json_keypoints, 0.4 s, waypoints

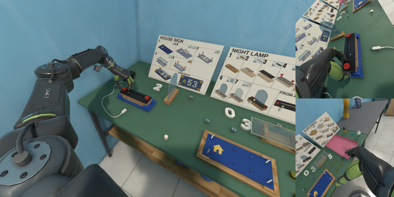R 323 -363 1107, 55 52 -65, 47 -84 -27, 96, tips 15 -12 123, 21 106 124, 4 106 125, -13 107 122, -28 104 102. L 480 551 849, 1 1 -100, -56 83 0, 36, tips 15 -22 125, 24 -72 125, 6 -73 125, -10 -40 64, -21 -39 56. Base. Head 39 41. Camera 86 53 1306, 59 47 -66, 63 -78 0
{"right": {"points": [256.1, -424.8, 1185.1, 295.7, -313.8, 1122.8, 349.6, -411.5, 1091.0], "thumb": [14.9, -12.0, 123.1], "index": [21.1, 105.6, 124.2], "middle": [3.9, 106.3, 125.3], "ring": [-12.6, 106.7, 121.6], "little": [-28.2, 104.4, 102.2]}, "left": {"points": [478.8, 550.0, 968.5, 464.4, 574.2, 848.5, 495.6, 527.5, 848.5], "thumb": [15.4, -21.7, 124.5], "index": [23.5, -72.4, 125.3], "middle": [5.8, -73.4, 124.9], "ring": [-9.8, -40.4, 63.6], "little": [-21.5, -39.4, 56.4]}, "base": [0.0, 0.0, 0.000], "head": [0.678, 0.721]}

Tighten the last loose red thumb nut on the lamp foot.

{"right": {"points": [255.5, -424.5, 1185.4, 295.1, -313.5, 1123.1, 349.0, -411.2, 1091.4]}, "left": {"points": [479.3, 550.0, 968.7, 454.7, 563.0, 848.8, 504.1, 539.4, 848.6], "thumb": [15.3, -21.9, 124.6], "index": [23.6, -71.4, 125.3], "middle": [5.8, -72.4, 124.9], "ring": [-9.8, -40.4, 65.4], "little": [-21.0, -39.0, 59.3]}, "base": [0.0, 0.1, 0.000]}
